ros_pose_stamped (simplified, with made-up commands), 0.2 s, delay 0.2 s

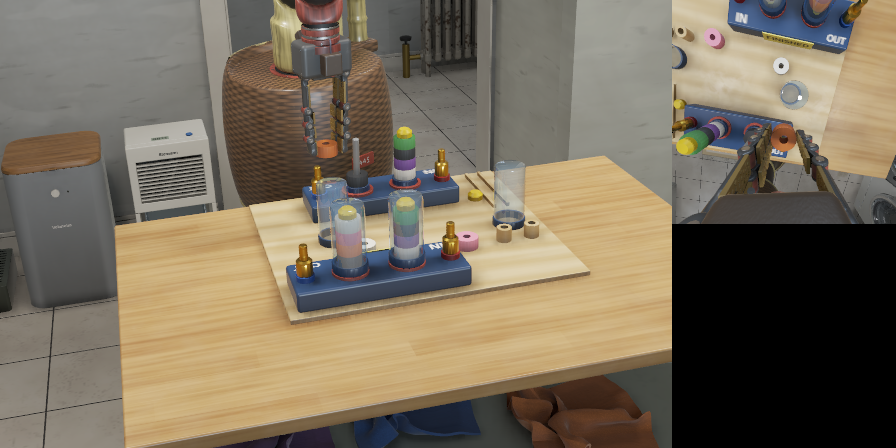R 461 -312 172, 0 -2 -100, -21 -98 2, 38. Base. Camera 1724 -1244 769, -72 54 -44, 62 78 -6
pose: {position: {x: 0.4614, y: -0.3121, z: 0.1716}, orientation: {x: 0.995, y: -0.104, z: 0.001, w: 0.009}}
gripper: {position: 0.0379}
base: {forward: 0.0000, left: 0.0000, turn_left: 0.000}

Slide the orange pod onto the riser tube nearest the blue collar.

pose: {position: {x: 0.4666, y: -0.2550, z: 0.1852}, orientation: {x: 0.987, y: -0.158, z: 0.002, w: 0.004}}
gripper: {position: 0.0353}
